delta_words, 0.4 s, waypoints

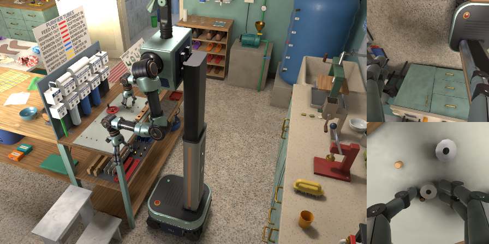R -419 1265 1803, 0 100 0, -72 0 -69, 35, tips 0 -27 145, 12 25 147, -12 26 146. L -357 1216 1211, 29 92 -28, 38 16 91, 126, tips 0 75 145, 12 -74 147, -12 -74 147. Base. Camera 1293, -1 62 78, 100 1 0

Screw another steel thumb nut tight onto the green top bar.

R right 0 close 15t500508500i500492500m500492500 L right 0 tipaway 0 B499500500
